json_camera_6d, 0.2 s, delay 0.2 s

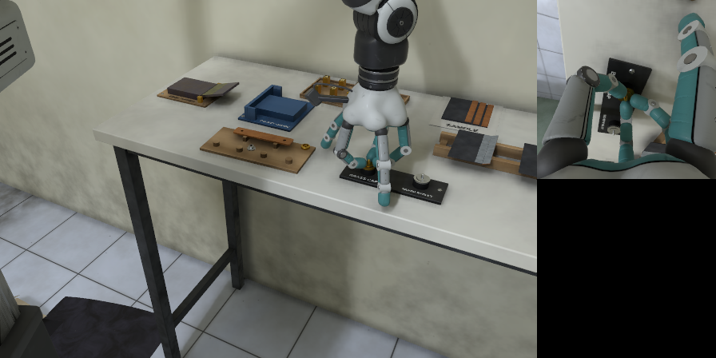R 170 -24 812, 3 82 57, 92 -24 30, 11, tips 0 -13 132, 93 -31 143, 8 11 132, -9 11 132, -94 -30 143. Base. Camera 1329, -2 -82 -57
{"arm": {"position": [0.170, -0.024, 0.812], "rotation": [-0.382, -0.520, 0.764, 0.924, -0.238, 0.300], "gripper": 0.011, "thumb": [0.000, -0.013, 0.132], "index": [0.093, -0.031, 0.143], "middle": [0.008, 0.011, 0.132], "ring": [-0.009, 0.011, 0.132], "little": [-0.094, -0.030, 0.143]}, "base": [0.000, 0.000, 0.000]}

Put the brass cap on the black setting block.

{"arm": {"position": [0.170, -0.023, 0.813], "rotation": [-0.382, -0.520, 0.764, 0.924, -0.238, 0.300], "gripper": 0.011, "thumb": [0.000, -0.014, 0.132], "index": [0.094, -0.031, 0.143], "middle": [0.008, 0.012, 0.132], "ring": [-0.010, 0.011, 0.132], "little": [-0.094, -0.030, 0.143]}, "base": [0.000, 0.000, 0.000]}
